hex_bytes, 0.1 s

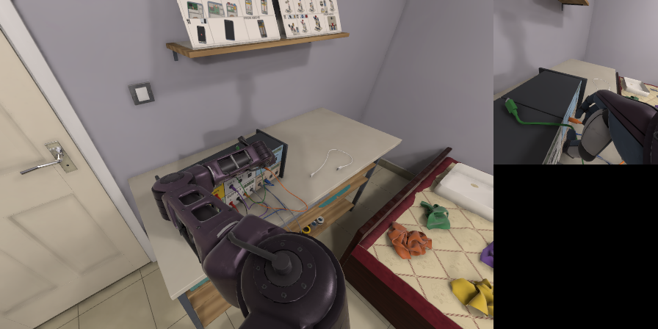R 46 491 620, -33 85 42, 78 0 62, 12, tips 15 22 92, 15 56 92, 5 37 61, -9 34 52, -18 34 47. Base. Head -66 39. Camera 1501, 0 63 78, 100 0 0

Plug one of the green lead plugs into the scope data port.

88E7FD7BD7E380082DD748008008008008008008008008008008008007FC7FF80C800800800800800
